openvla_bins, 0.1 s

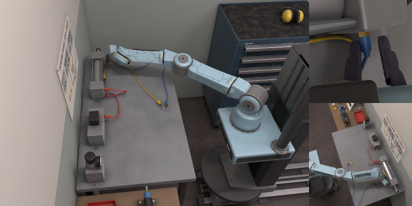R -280 -258 1730, -57 3 82, -10 -99 -4, 22. Camera 1143, 2 -68 -73

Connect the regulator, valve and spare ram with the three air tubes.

130 127 124 128 128 128 76
